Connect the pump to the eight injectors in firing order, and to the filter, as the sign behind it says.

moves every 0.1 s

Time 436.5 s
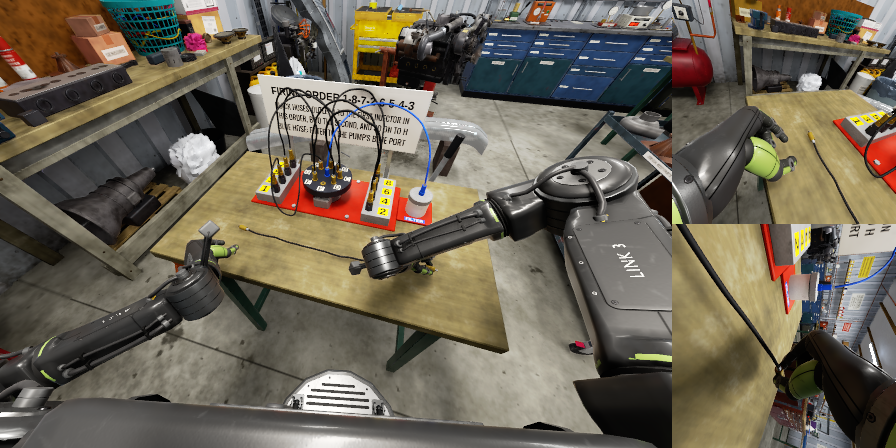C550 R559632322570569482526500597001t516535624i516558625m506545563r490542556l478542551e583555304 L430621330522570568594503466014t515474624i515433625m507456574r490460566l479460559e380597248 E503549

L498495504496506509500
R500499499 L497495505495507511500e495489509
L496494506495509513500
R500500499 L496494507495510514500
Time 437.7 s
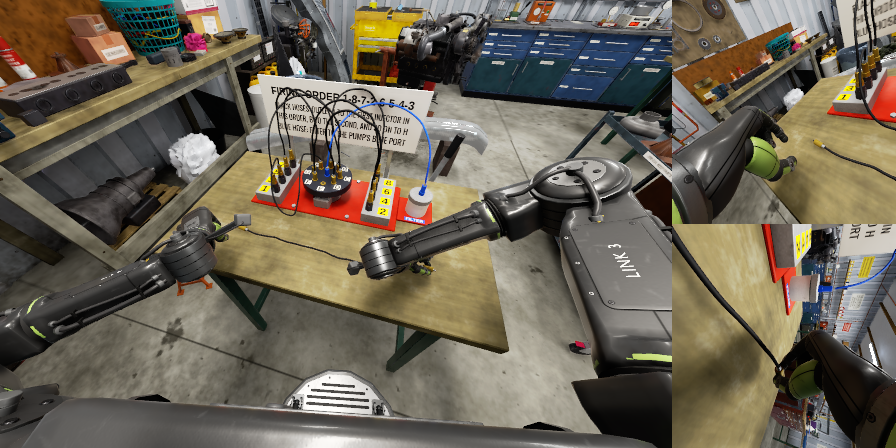C550 R558632322570569482526500597001t516535624i516558625m506545563r490542556l478542551e582555304 L424618340495591542556537426014t515474624i515433625m507456574r490460566l479460559e377587258 E503549

R500500499 L499499509494510515500
R500500500 L500500510494510515500
L500501510494510514500
R500500499 L501502511494510514500
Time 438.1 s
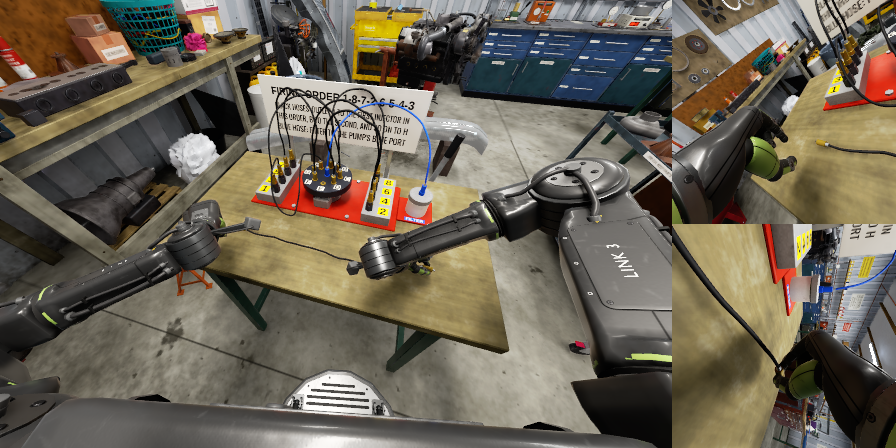C550 R558633322570569482526500597001t516535624i516558625m506545563r490542556l478542551e582555304 L423618344481592535536540415014t515474624i515433625m507456574r490460566l479460559e378586261 E503549

R500500499 L501503511494511515500
L501504512494510515500
R500499499 L501505512494510515500e505498512
R499500499 L502506512494510515500
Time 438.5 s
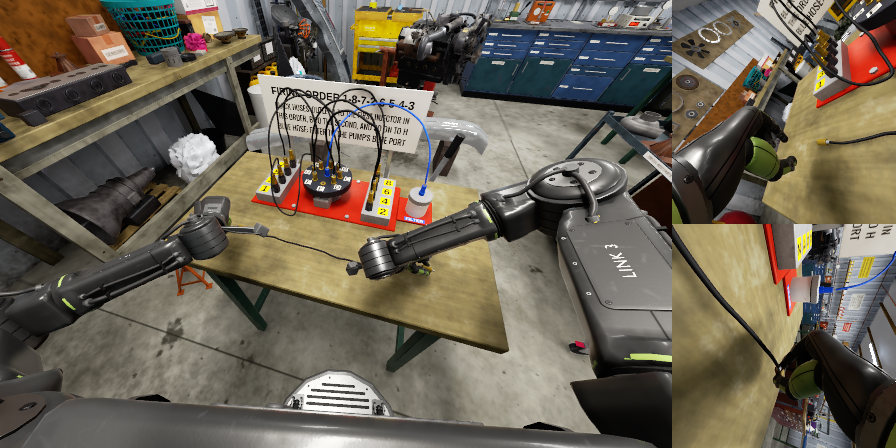C550 R557633322570569482526500597001t516535624i516558625m506545563r490542556l478542551e582556304 L423621350465589530513537408014t515474624i515433625m507456574r490460566l479460559e380586266 E503549

L502506512494510514500
R500500500 L503508512494510514500
L503509512494511515500
R500500499 L503510511494510515500
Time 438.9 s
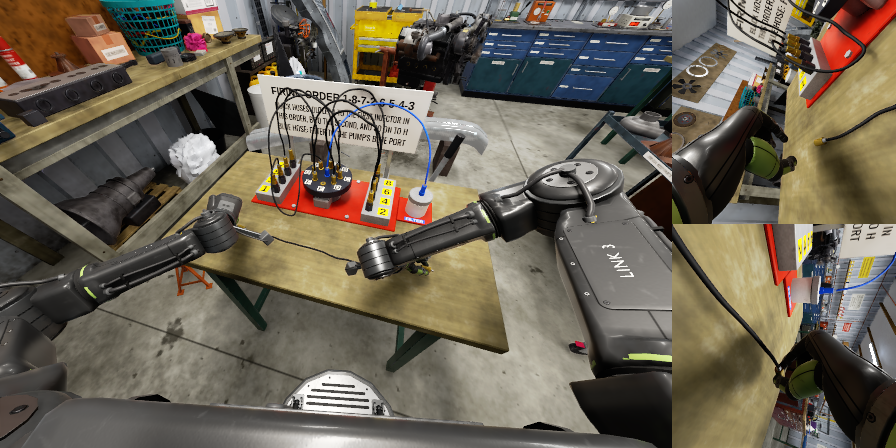C550 R557633322570569482526500597001t516535624i516558625m506545563r490542556l478542551e581556305 L423625355450582529491528404014t515474624i515433625m507456574r490460566l479460559e383587271 E503549

R500500499 L504510511494510514500
R499500499 L504512511494510514500
R499500499 L504512510494510514500
L504512507494509513500
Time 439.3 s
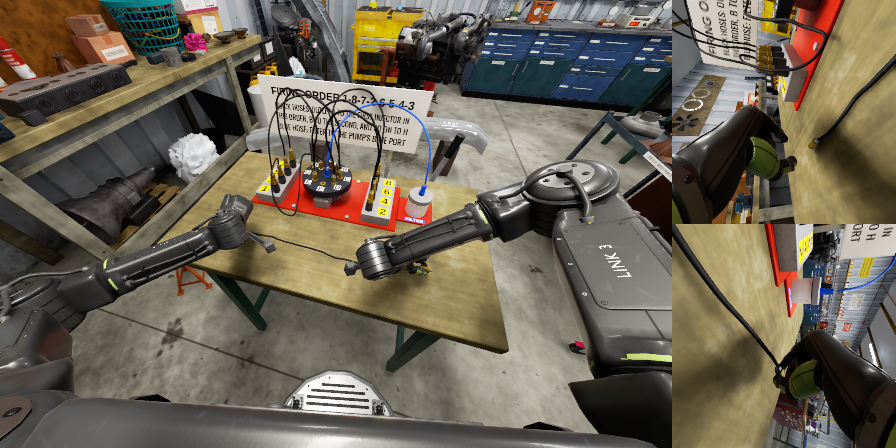C550 R556634322570569482526500597001t516535624i516558625m506545563r490542556l478542551e580556305 L424630360438573530472515405014t515474624i515433625m507456574r490460566l479460559e386588275 E503549

R500500500 L505511506496508511500
L504509504497506508500
R500500499 L503508502497505507500
L503506501498504505500
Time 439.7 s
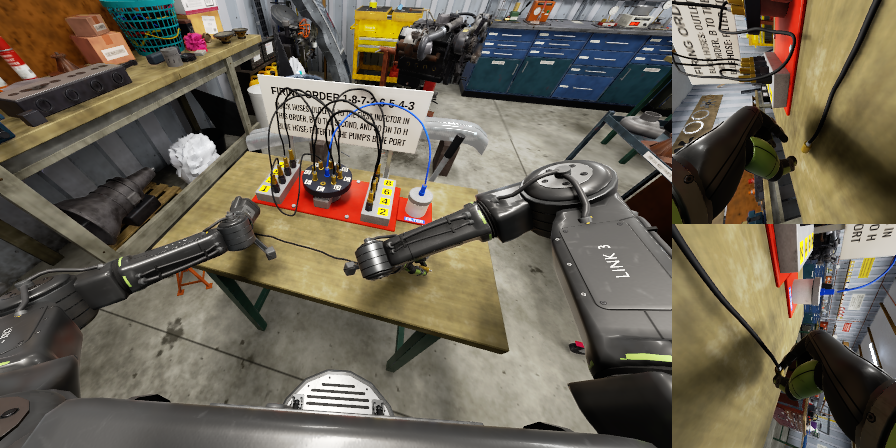C550 R556634322570569482526500597001t516535624i516558625m506545563r490542556l478542551e580557305 L425635362432566532462505408014t515474624i515433625m507456574r490460566l479460559e388590277 E503549

R500500499 L503504500498503504500
L502503500499502503500
R500499499 L502503500499501503500
R500499499
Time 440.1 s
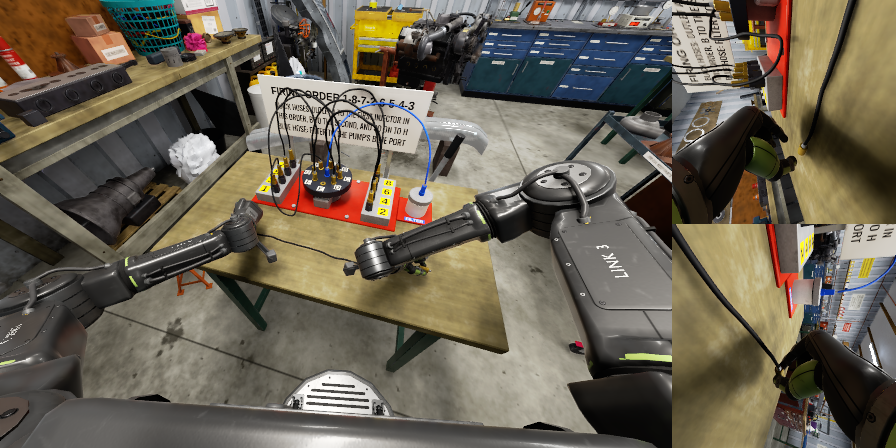C550 R556634322570569482526500597001t516535624i516558625m506545563r490542556l478542551e580557305 L425637363430564532459502409014t515474624i515433625m507456574r490460566l479460559e390591278 E503549

hold
hold
Rt504522491i505477490 L496502499500502500500
Rt504519493i504480492 L492507500500503500500
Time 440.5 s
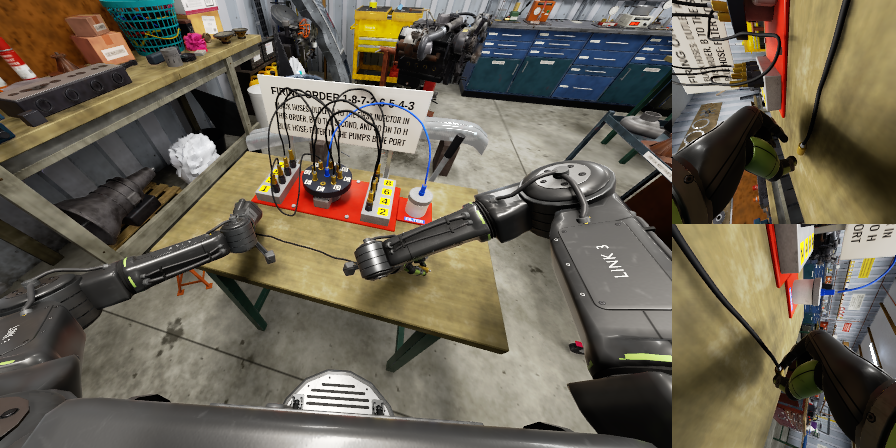C550 R556634322570569482526500597001t516535624i516558625m506545563r490542556l478542551e580557305 L424637363431564533458502409014t515474624i515433625m507456574r490460566l479460559e389590278 E503549

Rt503517494i503482493 L492510500500503500500
Rt502515495i503484494 L495510500500503500500
Rt502514496 L498508500
Rt502513496i502486495 L500505499
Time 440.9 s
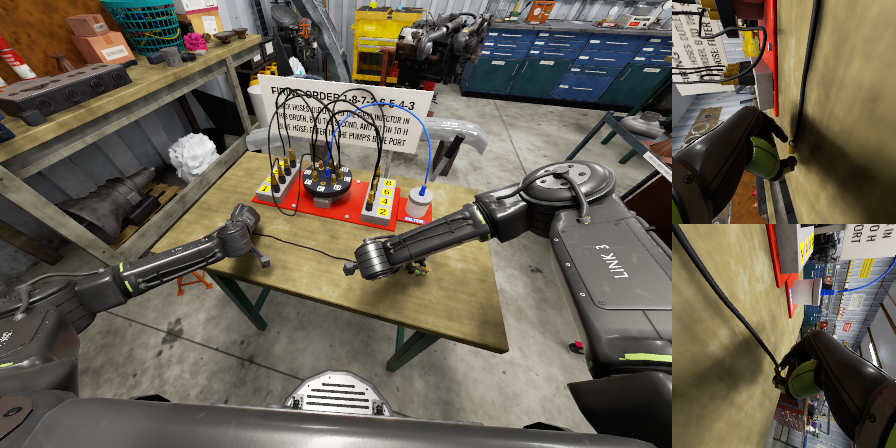C550 R556634322570569482526500597002t516535624i516558625m506545563r490542556l478542551e580557305 L422642363432564535455502411014t515474624i515433625m507456574r490460566l479460559e388591276 E503549

L501504499
Rt502513496i502487495 L501503499
Rt502512496
hold
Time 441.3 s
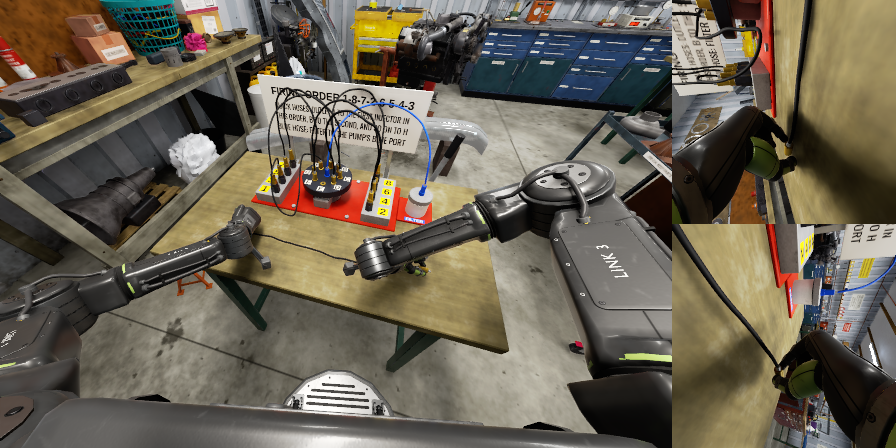C550 R556634322570569482526500597002t517534624i517558625m506545563r490542556l478542551e580557305 L422643363432564536455502411014t515474624i515433625m507456574r490460566l479460559e388591276 E503549

Rt501512496i501488496 Lt500496500i500505500
hold
Lt500496500i500505500
Lt500496500i500505500
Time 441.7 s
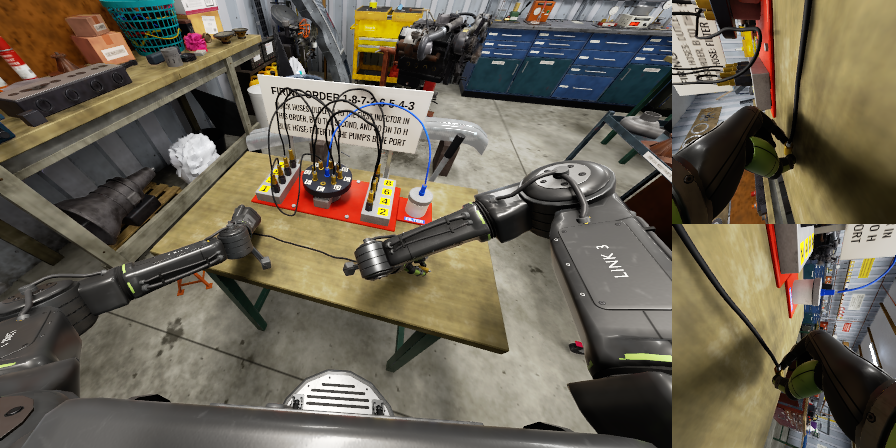C550 R556634322570569482526500597002t516535624i516559625m506545563r490542556l478542551e580557305 L422643363432564536455502411008t515470624i515438626m507456574r490460566l479460559e388591276 E503549

Li500505500
Lt501497500i501505500
Lt501496500i501506500
Lt501499500i501503499
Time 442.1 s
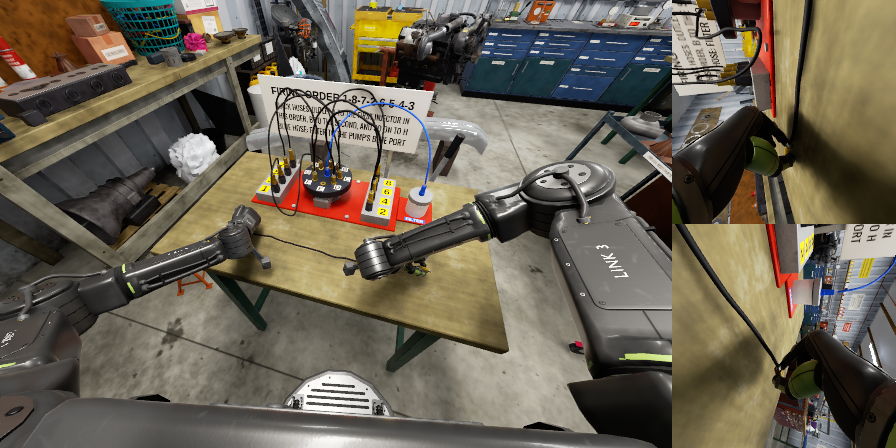C550 R556634322570569482526500597002t516535624i516559625m506545563r490542556l478542551e580557305 L422643363432564536455502411004t515468624i516442626m507456574r490460566l479460559e388591276 E503549

Lt501494498i501507497m500500499r500500498l500500499
Lt501489496i502512495m500500497r500500497l500500497
Lt501487496l501500497
Lt501491498i501507498m500500497r500500497
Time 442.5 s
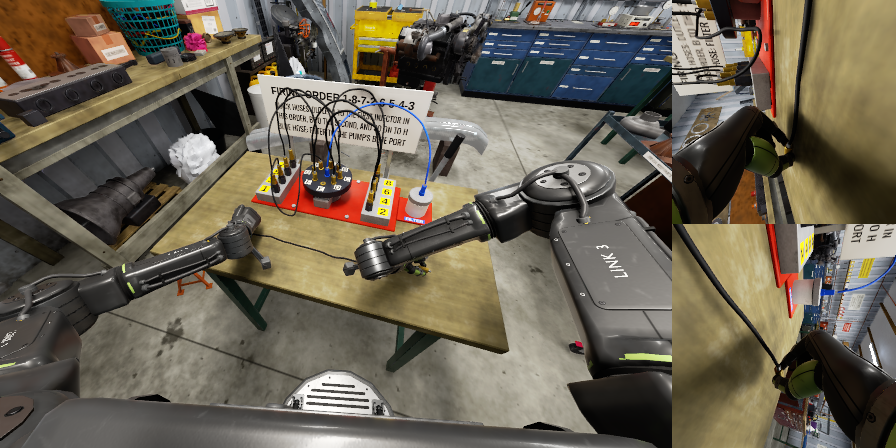C550 R556634322570569482526500597002t516535624i516559625m506545563r490542556l478542551e580557305 L422643363432564536455502411002t515467624i516443625m507456571r490460563l479460557e388591276 E503549

Lt501496499i501504499m500500497r500500497l501499498
Lm500500497l500500498
Lm500500497r500500497l500500498
Rt501514495i503485494 Lt501493498i501507498m500500497r500499498l500499498
Rt502523490i505476489m500500501 L501498499t501489497i501511496m500500497r500499498
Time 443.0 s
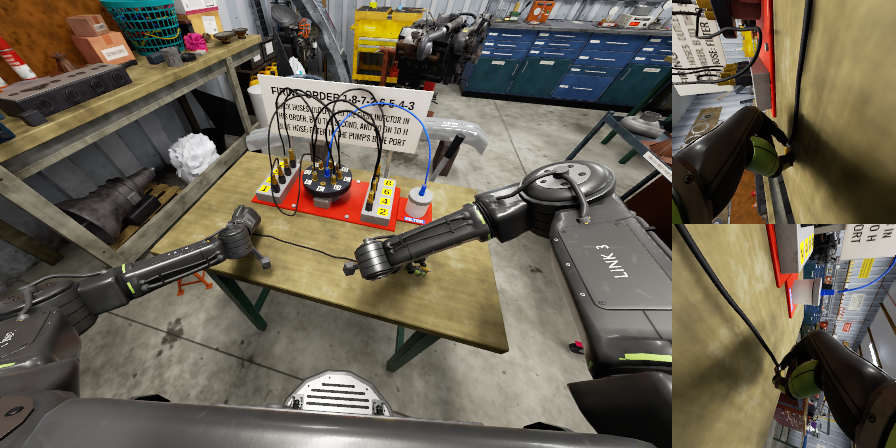C550 R556634322570569482526500597002t516535624i516559625m506545563r490542556l478542551e580557305 L422643363432564536455502411003t515468624i517443626m507456567r490460560l478460554e388591276 E503549

R500499499t502527488i505473487 L502496499t501487496i501512495m500500497r500499498l500499498
Rt502528488i505473487 L502493499i502513495r500499498
R499499499r500501500 L502491498t501486496m500499498r500499498e499495503
R499499500t503527488i505472486m500500499 L503489498i502512496m500499498r500499498l500499499
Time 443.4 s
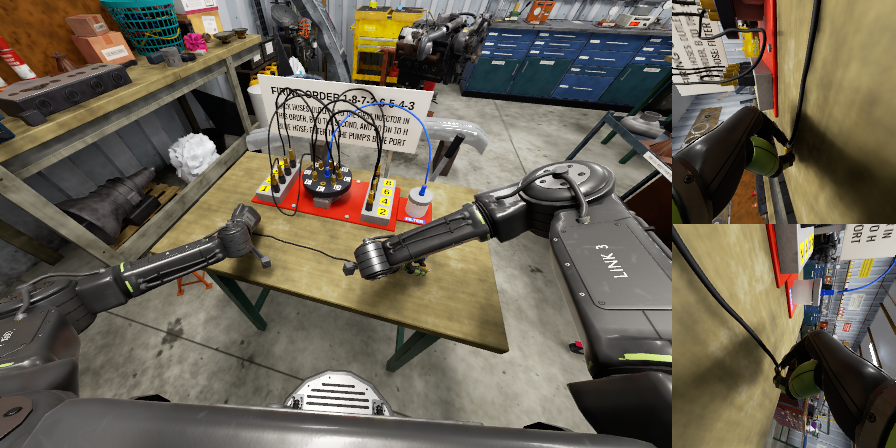C550 R555634322570569482526500597001t516535624i517558625m506545563r490543556l478542551e580557305 L422641363432564535455502411003t515467624i516444625m507456564r490458558l478459552e388590276 E503549

R499499500 L504488498
L503492499
hold
hold
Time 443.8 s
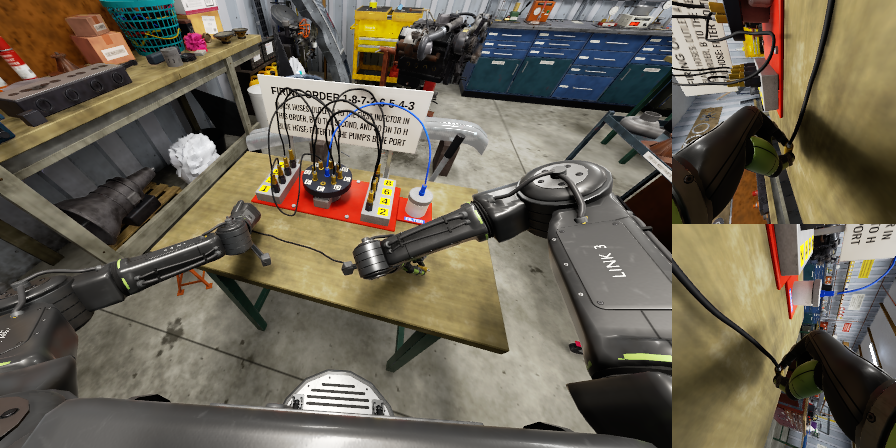C550 R555634322570569482526500597001t515536624i516558625m506545562r490543556l478542551e579557305 L423639363432564536455502411003t514466624i516443625m507455563r490458556l478458551e388589277 E503549

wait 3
Lt502488496i502513495r500499499
hold
hold
R501505499500500499500
R502510498500499498500
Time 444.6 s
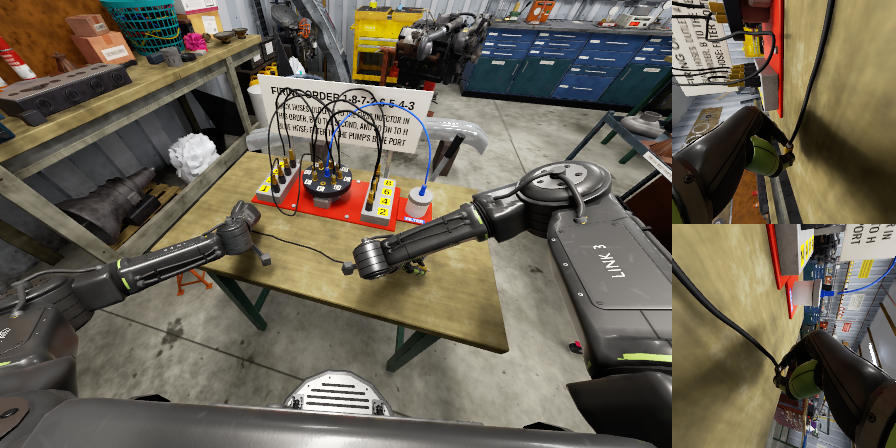C550 R555634323570569482526500597001t515536624i516558625m506545562r490543556l478542551e579558305 L423639363432564536455502411003t514467624i516443625m507455563r490457556l478458551e388589277 E503549

R502512498501499497500
R502513498501499497500e492508502
R502511498501499497500e492506502
R502507499500499498500 L501498499
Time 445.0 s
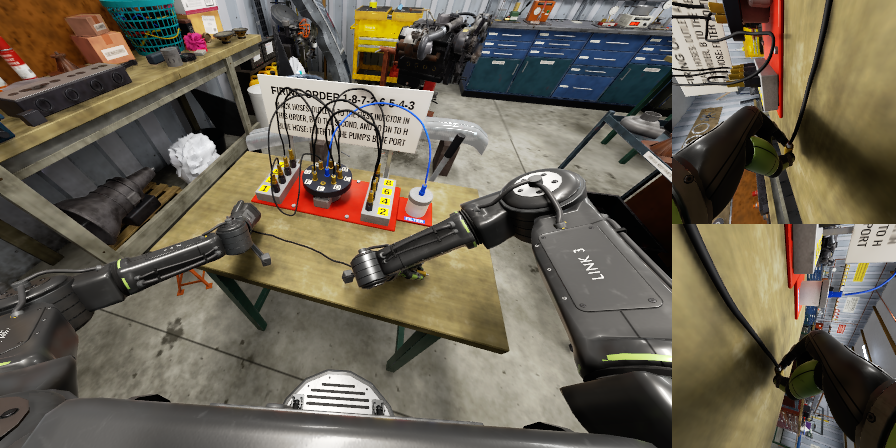C550 R556640322574566483524497597001t515536624i516558625m506545562r490543556l478542551e575561306 L423638363432564536455502411003t515467624i516443625m507455563r490457556l478458551e388589277 E503549

R502505499
R502504499500500499500t503521492i503479491
Rt501507498i501492498
Rt500499500i499501500
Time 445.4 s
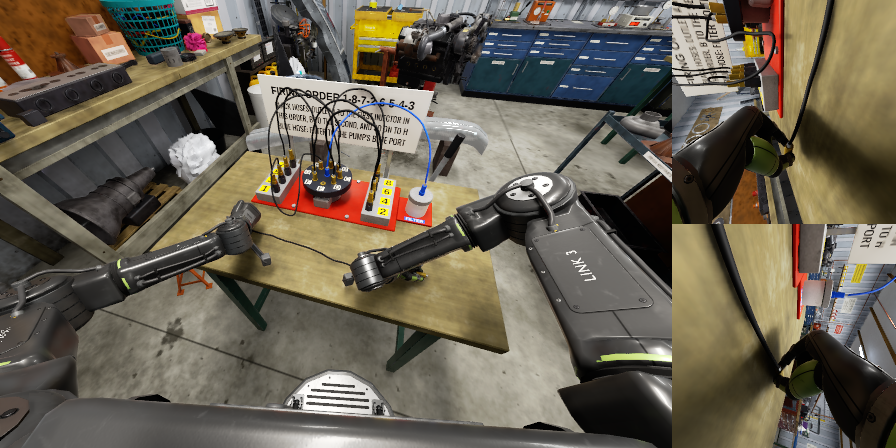C550 R556642322575564483524497597001t515535624i518558625m506545562r490543556l478542551e575563306 L423638363432564536455502411003t515467624i516443625m507455563r490457556l478458551e388589277 E503549

R500500499t500497500i499503500
Rt500495500i499505500
Rt500494500i499505499m500499505r500498503l500500503
Ri498505499m500499504r500499503l500499503
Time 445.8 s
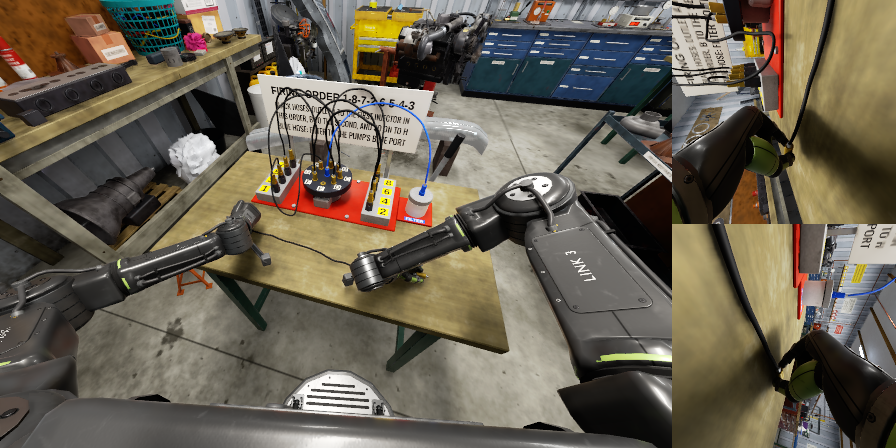C550 R556642322575564483524497597008t515530624i516563625m506544563r490543557l478541551e575563306 L423638363432564536455502411003t515467624i516443625m507455563r490457556l478458551e388589277 E503549

Rt500498500i499502500m500499508r500498507l501498506 Lt503487496
Rm500500506r500500504
Rr500500504l500500503
Rm500501503r500500502l500500502
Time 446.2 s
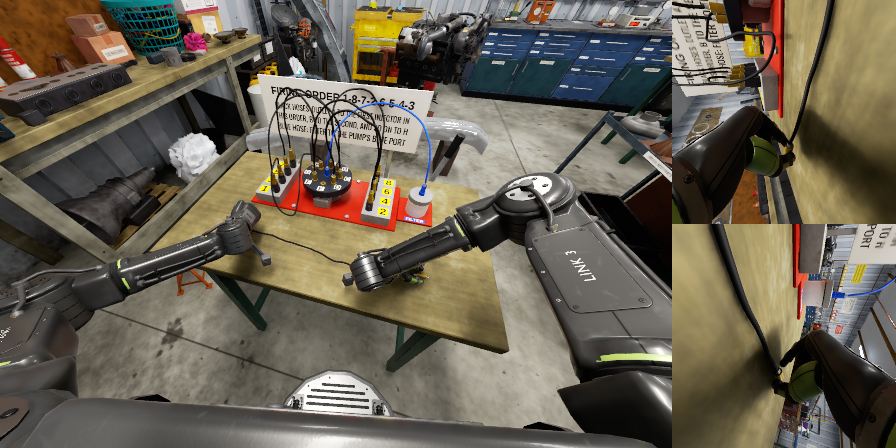C550 R556642322575564483524497597011t515528624i515566626m506543571r490541563l479540557e575563306 L423638363432564536455502411003t515467624i516443625m507455563r490457556l478458551e388589277 E503549

Rm500500502r500500502l500500502
Rm500500502l501499502
Rm500500502r500499501
Rr500499501
hold
R501500498500498500500
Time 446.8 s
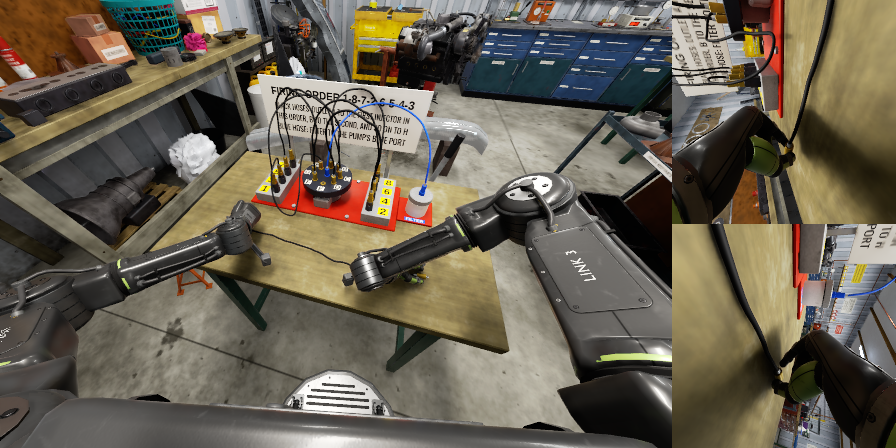C550 R556642322575564484524497597011t515528624i515566625m507544574r490540565l479539560e575563306 L423638363432564536455502411003t515467624i516443625m507455563r490457556l478458551e388589277 E503549

R502500496500496500500r500500501
R503501496500495500500
R503501497
R502501498500498501500
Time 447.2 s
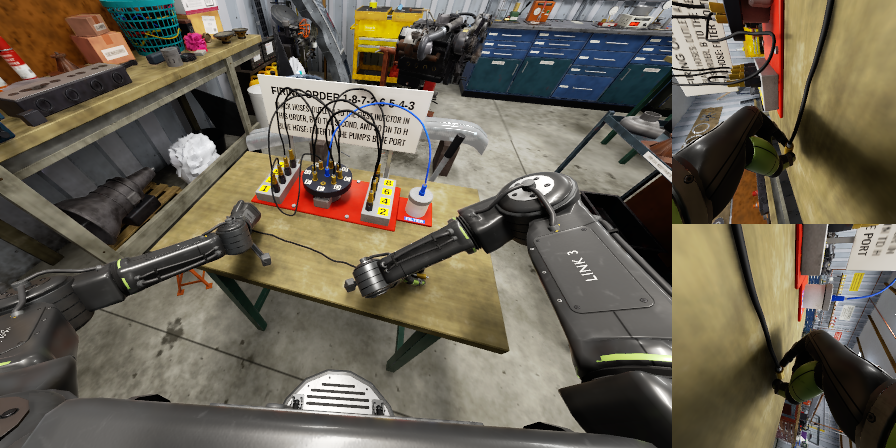C550 R557643321576564488518497598011t514529624i515566626m507544574r490540566l479539560e575563306 L423638363432564536455502411003t516467624i516443625m507455563r490457556l478458551e388589277 E503549

Rt501500501
hold
Rt501504501i500495500
Rt501505500
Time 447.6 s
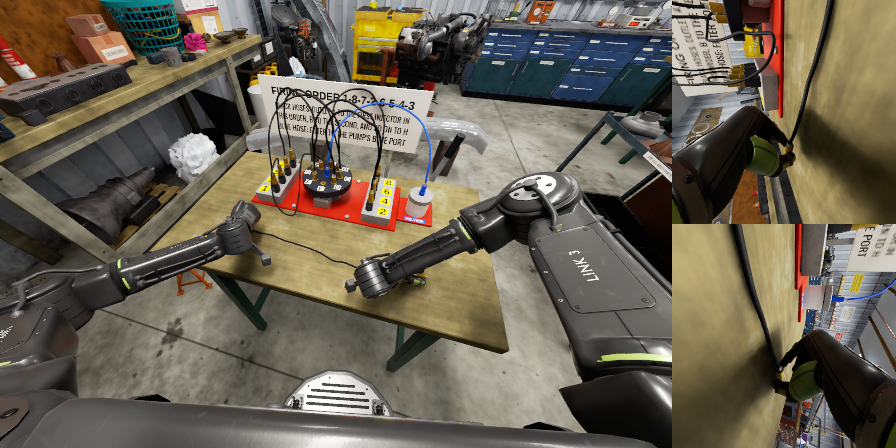C550 R557643321575565488517497598009t513529625i515564626m507544574r490540566l479539560e576562306 L423638363432564536455502411003t516467624i516443625m507455563r490457556l478458551e388589277 E503549

Rt502506500i501494500
R501501498t502507500i501493500
Ri501492500
R501501498500500500500t501506499i501492499
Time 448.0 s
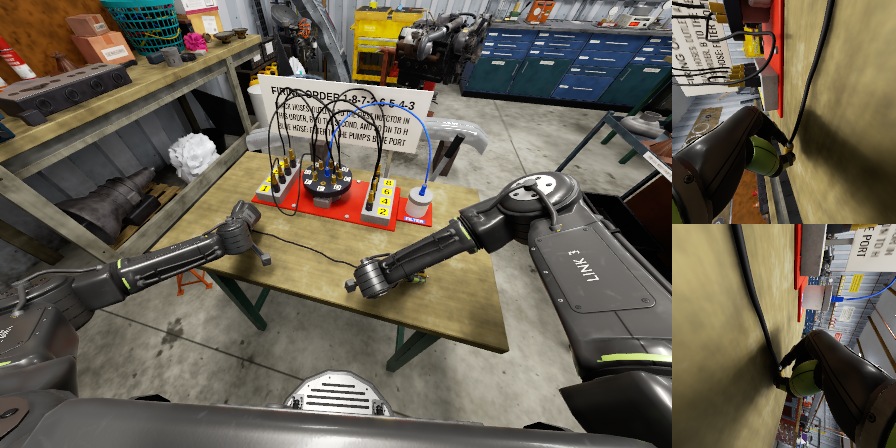C550 R557642322575565489517497598003t514535625i515561627m507544574r490540566l479539560e576562306 L423638363432564536455502411003t516467624i516443625m507455563r490457556l478458551e388589277 E503549

Rt502507498i502491497
Rt503518493i504480492m500500497r500500498l500500498 Lt501487496i502512496
Rt504527488i506471486r500500497
Rt504530486i506467484m500500497l501500497
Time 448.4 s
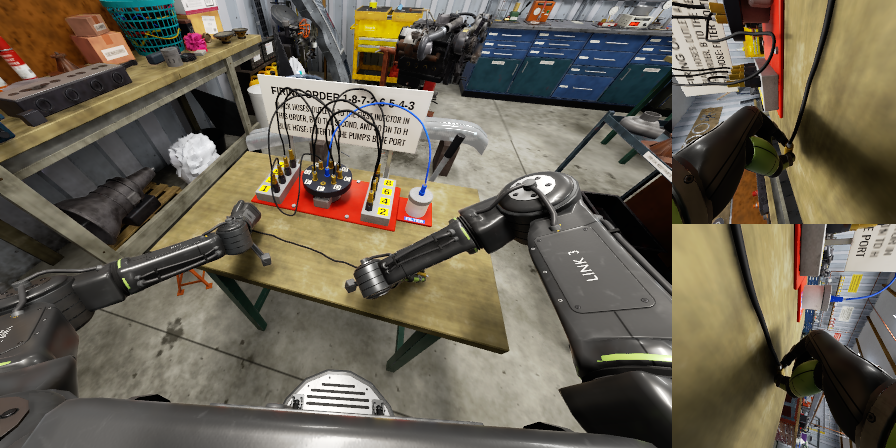C550 R557642322576564489517497598000t514537624i516560626m507544572r490540565l479539558e576562306 L423638363432564536455502411003t515467624i516443625m507455563r490457556l478458551e388589277 E503549

Rt504528487m500500497r500500497l501501497
Rm500500497r500500497
Rm500500497l501500498
Rm500500497r500500497l500500498
hold
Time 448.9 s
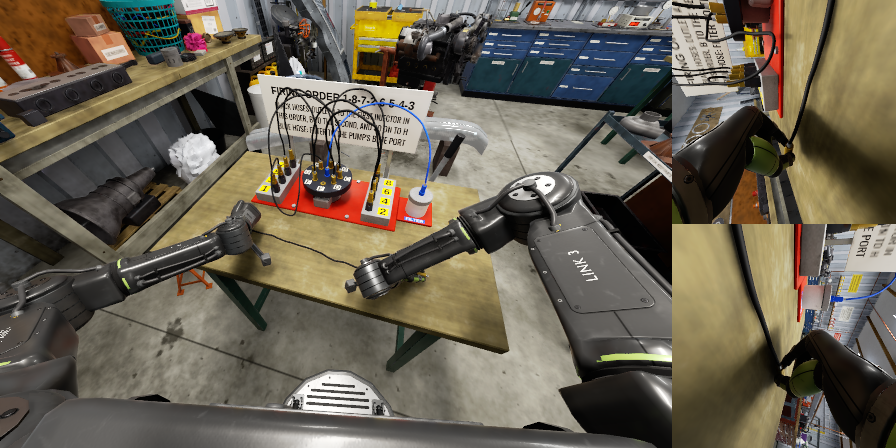C550 R557642322576564489517497598000t514537624i516560626m507544568r490540560l479540554e576562306 L423638363432564536455502411003t515467624i516443625m507455563r490457556l478458551e388589277 E503549

Rm500500497r500501497l500500498
hold
Rm500500497r500501498l500501498
R501500498 L501497499
R501498498 L501495499
R500492499m500501498r500501499l500501499 L501491500
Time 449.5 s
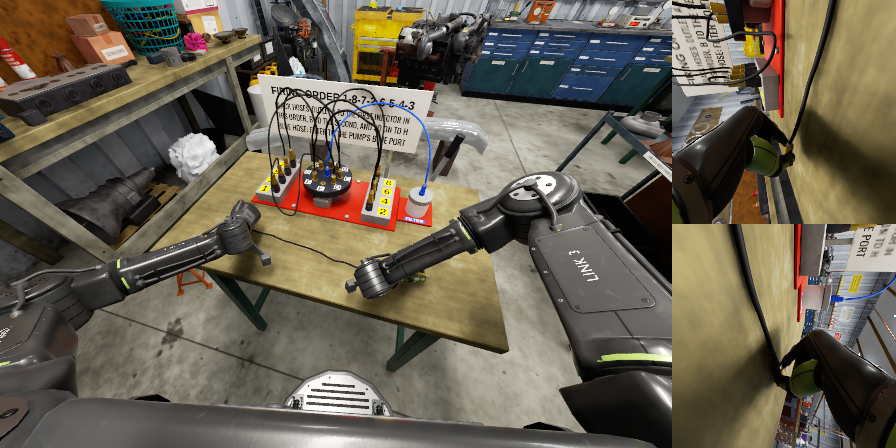C550 R557642321576564489517497598000t514537624i516559626m507544564r490541557l478541552e576562306 L423638363432564536455502411003t515467624i516443625m507455563r490457556l478458551e388589277 E503549

R500486500t504525489i505471486 L501488499501500499500
R501484500500501502500t503517494i503479492r499501499l500501499 L501485499502498498500
R502484499500501505500t502513496i502483494r499501499 L500485500502496496500
R501486499500501505500 L501487501503496495500
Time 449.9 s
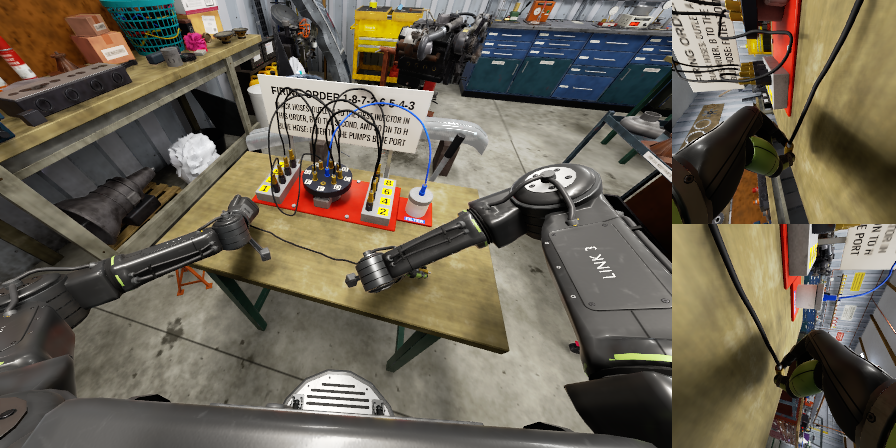C550 R557636321573567488518498598001t514536624i515559626m507545562r490542556l478542551e579558305 L423633363433566535458505410003t515467624i516443625m507455563r490457556l478458551e387588277 E503549

R502489500500502504500 L501490501503496496500
R501494499500501503500t502515495 L500494500
hold
hold
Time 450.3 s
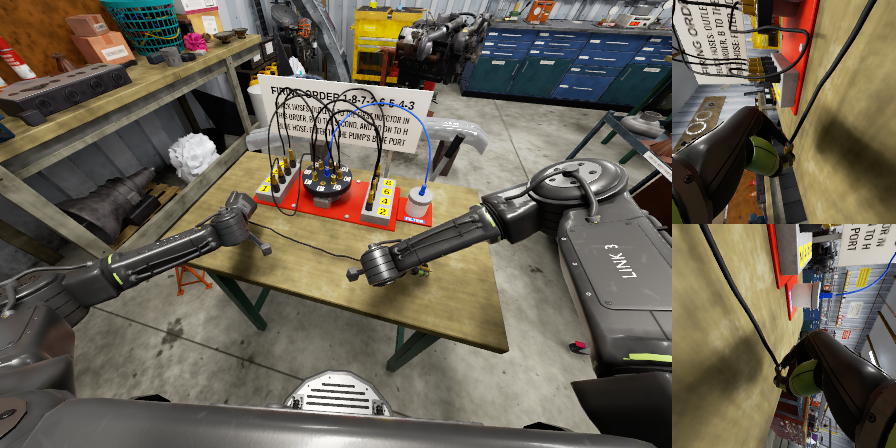C550 R557634322570570487519499598001t514536625i516559626m507545562r490543556l478542551e582556304 L423630364434567534461509408003t515467624i516443625m507455563r490457556l478458551e387588277 E503549

hold
hold
R502496500500502502500e501495500 L501496499501497498500
R502492500500503504500 L501493500502494496500
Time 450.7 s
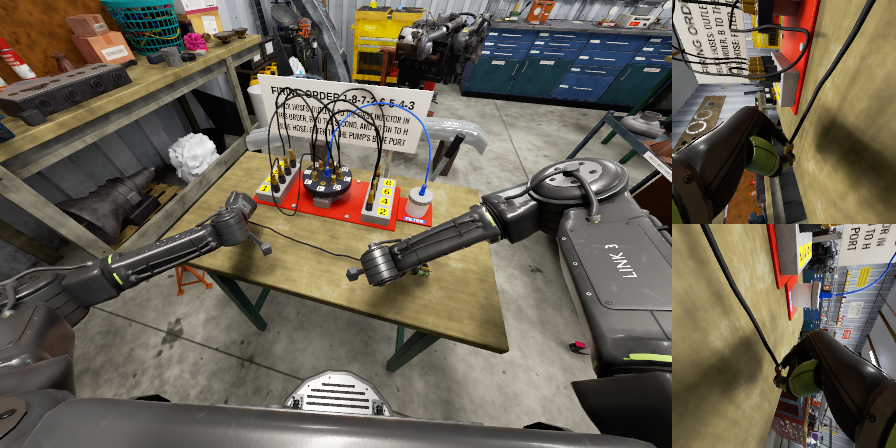C550 R557633322569571486520499598001t514536625i516559626m507545562r490543556l478542551e582555304 L423630364434568533463510408003t515467624i516443625m507455563r490457556l478458551e387588277 E503549

R502489499500505506500 L501490501503492495500
R502487499499506507500 L501488501504491495500
R502485500499508509500 L502487501504489494500
R501484500498510511500 L502487502504488493500
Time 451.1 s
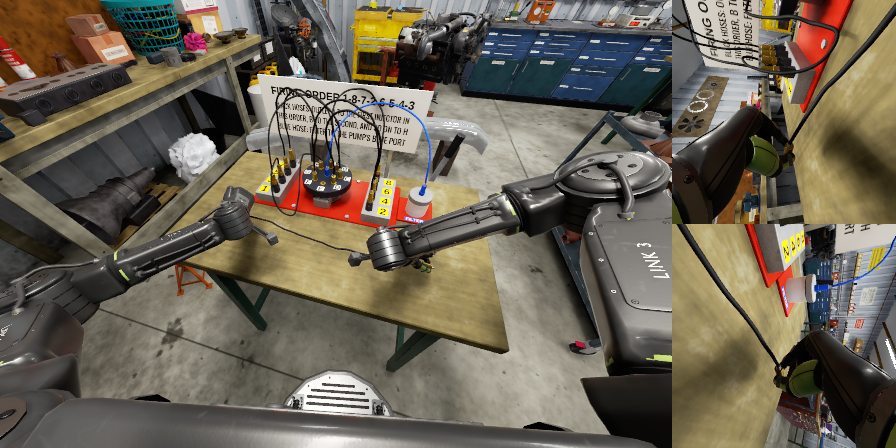C550 R557628322560577480529503596001t514536625i516559626m507545562r490543556l478542551e588551302 L423626365436572528477517404003t515467624i516443625m507455563r490457556l478458551e389589279 E503549

R501484500498511511500 L502487502505488493500e508501509
R501485501498511511500 L502488501505488493500
R501486500497511512500 L502488501505489493500
R501486500497511512500 L502489502505490494500
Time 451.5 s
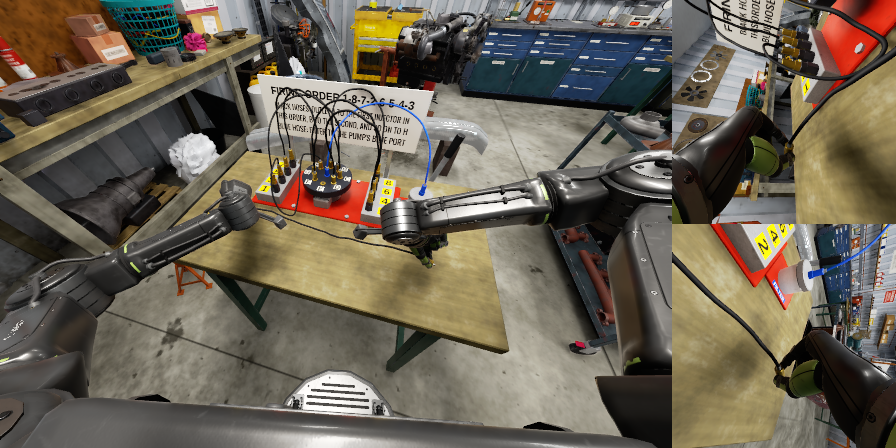C550 R556623322541585468543513589001t514536625i516559626m507545562r490543556l478542551e595548297 L424621366440577522496525403003t515467624i516443625m507455563r490457556l478458551e392590282 E503549

R501485500497510512500 L502489501505491494500
R501485500497509513500 L503489501505493493500
R500485499498506515500 L502489500507494491500
R500484498500503516500 L502488500508495490500
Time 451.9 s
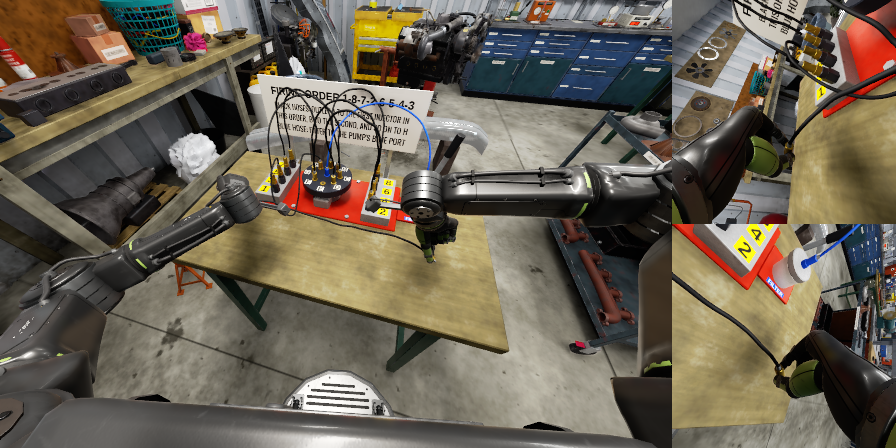C550 R556617322519590460551526582001t514536625i516559626m507545562r490543556l478542551e603547292 L425617366446581522511533406003t515467624i516443625m507455563r490457556l478458551e394591283 E503549

R500484498501501516500 L503488500509495490500
R499484499502500515500e520497481 L504488500509495489500
R499485500503499515500e519497480 L504490500509494488500
R498486499503499515500 L504491500509494488500
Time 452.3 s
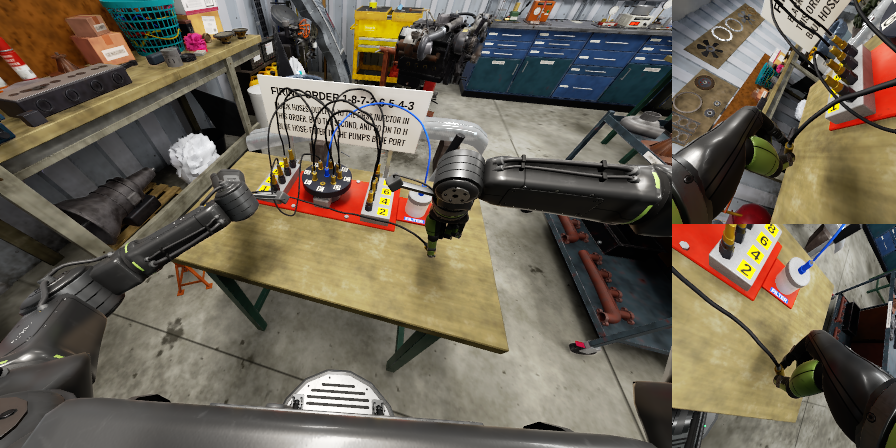C550 R554610322498593462544535583001t514536625i516559626m507545562r490543556l478542551e613546283 L427613367458586529524542413003t515467624i516443625m507455563r490457556l478458551e394592282 E503549

R498488499503499514500 L505492499508493487500
R498488500503498514500 L505491499507493487500
R497489500503498513500 L506493499507492488500
R497490501503499512500 L506493499506491488500
